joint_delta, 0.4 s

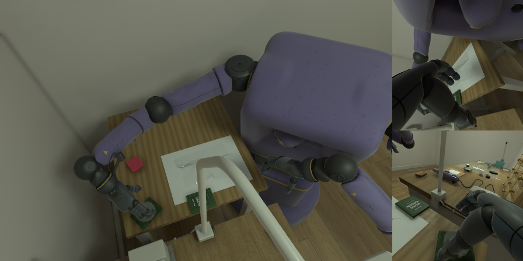R joints 92 45 -58 44 -65 96 133, 627 -374 91, -36 30 -88, 56 82 5, 81, tips 17 -8 105, 26 89 107, 7 89 107. L joints 82 21 -57 129 77 -77 -25, 405 -23 133, 35 -21 -91, 43 90 -4, 73, tips 17 4 105, 26 -84 106, 7 -84 106. Torso joints 158. Camera 797 -69 849, -52 -29 -81, -44 90 -4

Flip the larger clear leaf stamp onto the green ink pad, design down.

R497609528677545510604499t500500500i500500500m500501500 L500500500499500500499501t500500500i500499500m500500500
